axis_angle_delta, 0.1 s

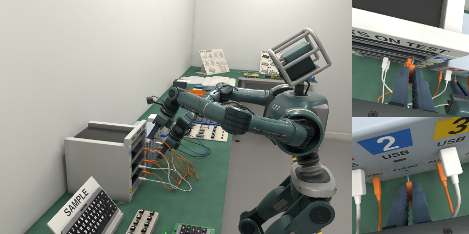R 615 49 876, 52 -1 -85, -1 -100 0, 8. L 617 213 1041, 50 -1 -86, -2 -100 0, 8. Base. Camera 296 1443 1544, 17 -93 -31, -98 -19 4

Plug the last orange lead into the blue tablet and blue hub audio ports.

right position: 1.0 -0.1 -0.1; rotation: -0.07 -0.95 -0.31 0.4; gripper: 0.0
left position: 1.0 0.1 0.0; gripper: 0.0
base: 0.0 0.0 0.0
